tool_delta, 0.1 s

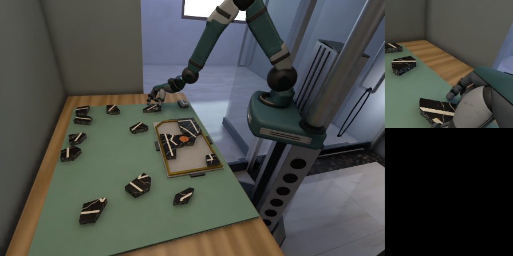R -142 478 868, -37 86 -36, -70 0 72, 30, tips 15 16 124, 15 80 126, 6 43 74. Base. Camera 515, 6 56 83, 99 -11 0

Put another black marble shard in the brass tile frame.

R498500503500500500495t500503500i500495500m500500500 B500500500
